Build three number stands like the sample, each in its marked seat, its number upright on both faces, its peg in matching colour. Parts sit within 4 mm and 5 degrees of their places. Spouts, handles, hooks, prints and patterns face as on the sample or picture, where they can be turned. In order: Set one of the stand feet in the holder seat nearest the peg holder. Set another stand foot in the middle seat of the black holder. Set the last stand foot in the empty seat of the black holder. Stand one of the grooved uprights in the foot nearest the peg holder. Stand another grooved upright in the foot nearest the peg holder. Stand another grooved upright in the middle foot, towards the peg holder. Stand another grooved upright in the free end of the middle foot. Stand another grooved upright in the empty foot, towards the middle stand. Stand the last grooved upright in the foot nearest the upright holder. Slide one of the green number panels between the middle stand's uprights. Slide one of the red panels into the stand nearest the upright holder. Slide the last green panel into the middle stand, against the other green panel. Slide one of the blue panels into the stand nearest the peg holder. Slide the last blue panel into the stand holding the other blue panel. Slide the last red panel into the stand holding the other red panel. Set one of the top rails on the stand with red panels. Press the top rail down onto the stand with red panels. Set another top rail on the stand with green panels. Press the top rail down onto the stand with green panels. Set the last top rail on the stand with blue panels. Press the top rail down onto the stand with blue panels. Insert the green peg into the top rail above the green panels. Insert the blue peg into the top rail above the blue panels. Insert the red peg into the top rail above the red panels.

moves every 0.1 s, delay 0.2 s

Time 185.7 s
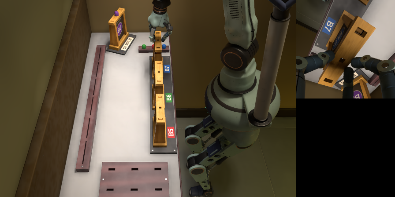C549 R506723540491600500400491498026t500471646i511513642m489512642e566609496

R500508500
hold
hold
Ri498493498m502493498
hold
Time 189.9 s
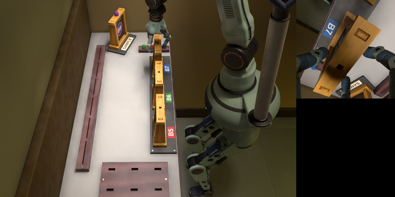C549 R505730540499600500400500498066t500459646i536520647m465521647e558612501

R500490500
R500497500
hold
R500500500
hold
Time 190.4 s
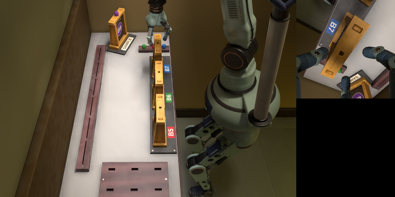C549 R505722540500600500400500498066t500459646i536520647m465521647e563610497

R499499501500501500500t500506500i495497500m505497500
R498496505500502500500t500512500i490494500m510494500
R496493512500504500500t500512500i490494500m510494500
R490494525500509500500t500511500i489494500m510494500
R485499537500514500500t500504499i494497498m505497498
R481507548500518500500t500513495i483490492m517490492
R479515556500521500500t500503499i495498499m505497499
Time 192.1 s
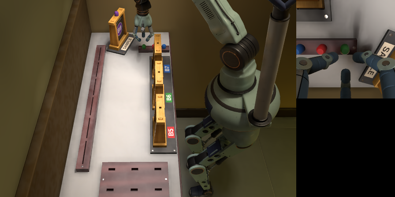C549 R489754580500600499413500549030t500477646i519511646m480512647e534635531

R500503500
hold
hold
hold
R500505500
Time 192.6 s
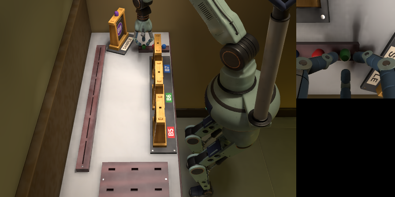C549 R489760580500600500413500549030t500477646i520512646m480512647e533638532

R500511501
R500514501
R500513500
R500508500
hold
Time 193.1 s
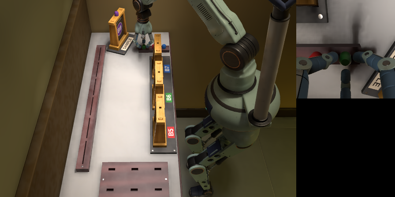C549 R489764580500600500413500549030t500477646i520512646m480512647e531640534

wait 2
Rt500505500i496498500m505497500
hold
Rt500505500i496497500m505497500
Rt500505500i496497500m505497499
Rt500501500i500499500m501499500
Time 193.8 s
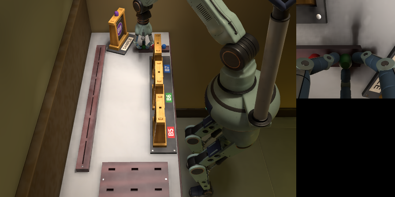C549 R490766580500600500413500549024t500480647i517510647m483510647e531641534

Rt500503498i496497498m504497498
R500500500t500505497i494497496m505497497
Ri494497497
R500497500t500505498i494496497
R500493500m505497498
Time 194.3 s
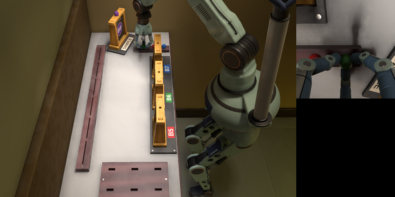C549 R490765580500600500413500549018t500482646i516509646m487508646e531641534

R500483500
R500471500
R500460500
R500455500
R501451497
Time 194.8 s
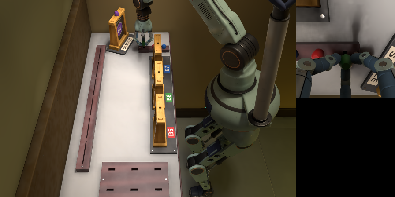C549 R489758580500600500413500549018t500483646i516509646m487508646e533637532

R502450491t500506498i493496497m506497497
R505452478t500505498i494496497
R507452463t500506498i493495497
R510458451i492495497m507496497
R512468443t500507497i492495496
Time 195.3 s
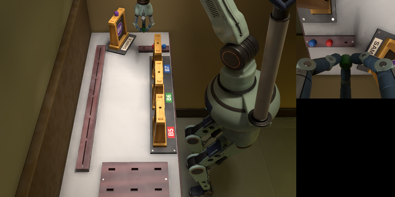C549 R490732576500600500413500549018t500483646i516509646m487508646e543624521

R512480439
R512491437
R512498438
R512500437
R513500438
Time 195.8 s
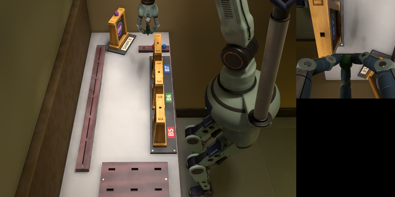C549 R496717546500600501413499549017t500483646i515509646m487508646e558612501

R513501438
R512501438
R512501439
R511501444
R509503453
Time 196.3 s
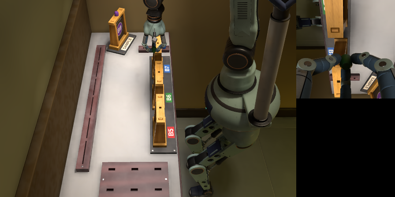C549 R503717512500600501413499549017t500483646i515509646m487508646e573607489

R506505466
R503507480
R501507492t500505498i493495497m506497497
R500506497t500504498i494496497m504497498
R500503499499500500500
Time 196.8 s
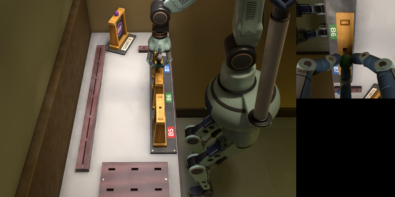C549 R507719491500600501413499549017t500483646i515509646m487508646e579606489

hold
hold
R501502500t500506498i493495497m506497497
R501503500501500500500t500511495i487492493m512494493
R501502500502500500500t500515493i482489490m517491490
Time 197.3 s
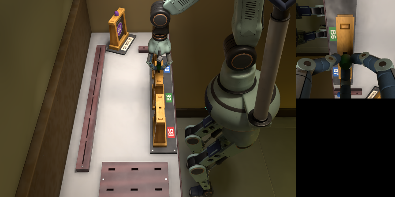C549 R507720490500600500413500549018t500483646i515509646m487507646e579606489

R500502500502500500500
R500505500m515491491
R500507500
R500508500
R500510500
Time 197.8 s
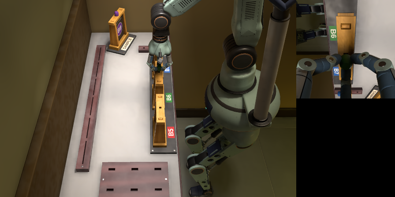C549 R508722490500600502413499549016t500484646i515509646m488508646e578607489

R500511500t500516492i480488487m518489489
R500511500t500518490i477486485m520488487
R500508500m521487486
Rt500519490i476486484m523486484
R500507500t500520489i474485483m525485482
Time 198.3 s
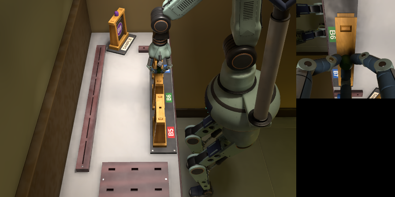C549 R508725490500600502413499549015t500484646i515509646m488508645e575607489

Rt500521489i474484482
Rt500516492i480488488m520488487
R500505500t500505498i493495497m507496497
R500503500t500499500i501500500m499500500
R500502500t500497500i503501500m497501500
R500500500t500496500i504502500m497502500
R500495500i503502500
R500488501500499500500
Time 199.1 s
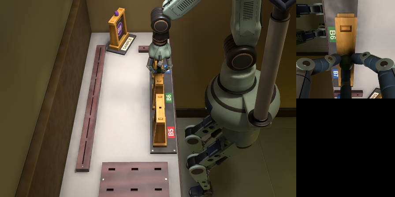C549 R508725490500600502413499549020t500482645i516510645m486508646e575607489

R501481507500495500500t500498500m496502500
R502477515500490500500t500498501i501500501
R503484529500481500500t500498501m497502501
R504493542500472500500m498501501
R505498553500465499500t500499500
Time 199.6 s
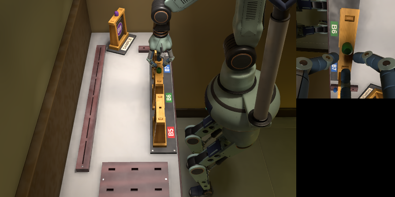C549 R508717495499600501408499539028t500478646i520512646m481511646e581606489

R506500560501460499500
R506501563501457499500
R506501562501458499500
R506500563501458500500
R506501563501458500500
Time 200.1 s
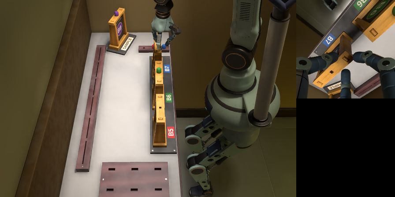C549 R511716525500600500404500470030t500477646i520511647m480512647e577607488

R506506564501458499500
R506513564501458499500
R505524562501459500500
R506534560501460500500
R505543552501465500500
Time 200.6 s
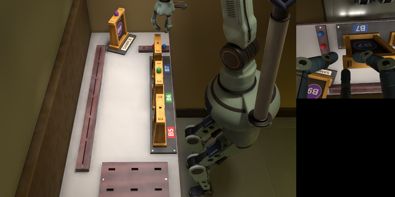C549 R515720558500600499452499412030t500477646i520511647m480512647e564610500

R503548540501474500500
R502550524501484500500
R501551511501492500500
R500550504
R500547501
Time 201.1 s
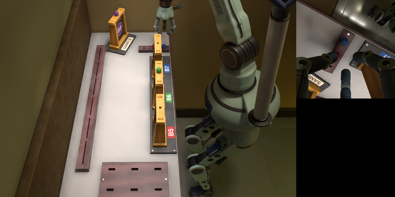C549 R517743580500600499500499400030t500477646i520511647m480512647e551621523

R500539500
R500530499
R500517500
R500509500
R500503500
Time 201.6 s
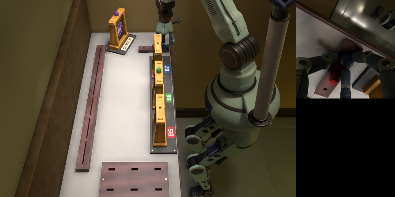C549 R517764580500600499501499400030t500477646i520511647m480512647e543631534

hold
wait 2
R499500499
R499500497501499500500
hold
hold
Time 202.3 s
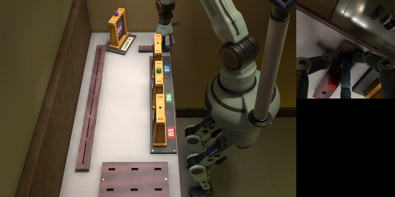C549 R517765580500600500501500400030t500477646i520511647m480512647e542632535

hold
Rt500505500i496498500m504497500
hold
Rt500505500i496497500m505497500
Rt500505500i496497500m505497500
Rt500501500i498499499m502499499
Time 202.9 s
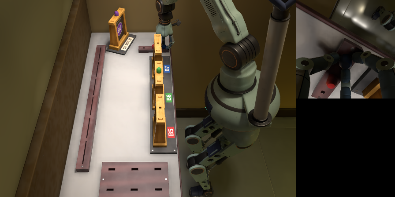C549 R517765579500600501502501400024t500480646i517510647m483510647e542632535

Rt500504498i494497497m505497497
R499497500
R499493500t500506498i493496497m506497498
R500483500t500505498
R500471500
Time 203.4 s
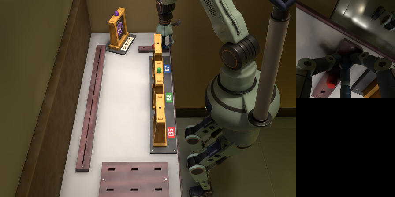C549 R517765579500600501502501400018t500483646i515509646m486508646e542632534

R500461500i494495497
R501455500
R500453499
R500451499499500500500t500506498i493495497m506497497
R499452493i492495496m507496496
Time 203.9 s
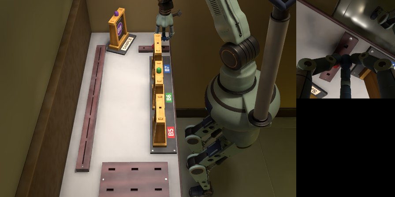C549 R517748579500600501502501400017t500483646i515509646m486508647e549623526

R496453483t500507497i491494496
R492458469
R489468455
R487480446
R486491442499500500500
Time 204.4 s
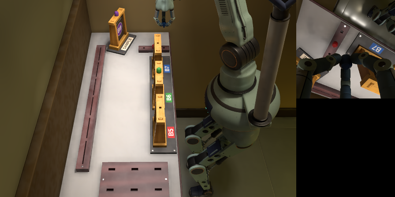C549 R515723572499600501501501400017t500483646i515509647m487508646e558614511

R487498446
R489502454
R492505468
R495508482
R498508492t500506497i493495496m505497497
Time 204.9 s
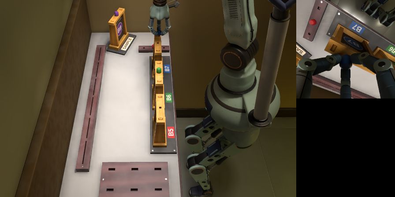C549 R508717544500600501501501400017t500483646i515509647m487508646e566609496

R499506498499500500500t500505498i494495497m504498498
hold
hold
R500500500
hold
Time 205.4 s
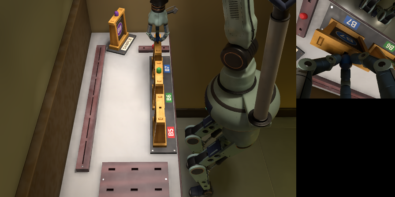C549 R507721539500600500501500400017t500483647i515509647m486508646e565609496

hold
Rt500508496i490493494m508495496
R501501500t500512494i485490491m513492493
R501502500501501501500t500513494
R501502500t500513494i484489491m514492493
R501504500
R500507501
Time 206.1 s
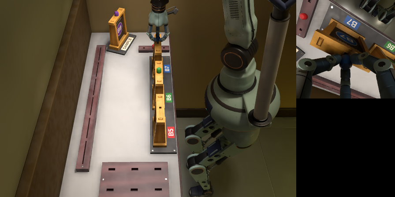C549 R507721539499600500501500400016t500484646i514509646m487507646e565609496

R500509500
R500510500i485490491m513493493
R500510500
R500510500t500515493i483488489m516491491
R500508500t500516492i481487488m517490490
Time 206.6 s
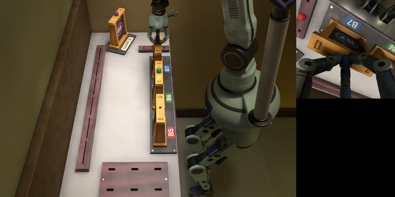C549 R507725539499600501501501400016t500484646i514509646m487507646e564609496

Rt500517491i480486487m519490488
Ri479487486m521488486
Ri478487486
Rt500513493i483490490m517491490
R500504500t500505498i494496497m506497497
R500502500t500499500i501500500m499500500
R500501500t500497500i503501500m497502500
R500499500t500495500i504502500m496502500
R500493500
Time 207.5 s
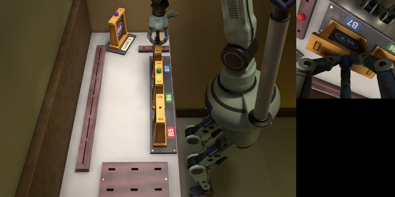C549 R507725539499600501501501400017t500483646i515509646m486508646e563610497

R500487501m496502500
R500484507t500499500
R498485516t500499501i501501501m498502501
R496492531t500499501m498501501
R495501546
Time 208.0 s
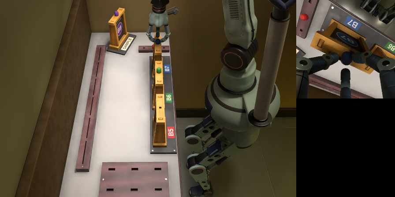C549 R507721540499600501501501400027t500478646i519511646m481510646e565609496

R494513557500500499500t500499500i501500500
R494524561
R494536557
R495545547
R497550531
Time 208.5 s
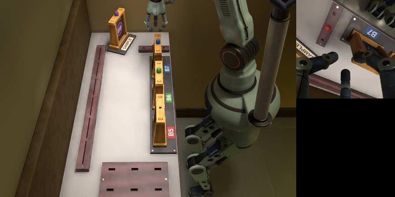C549 R505724565500600500501500400030t500477647i520512647m480511647e554615510

R498552517
R499552507
R500549501
R500542499
R500534499
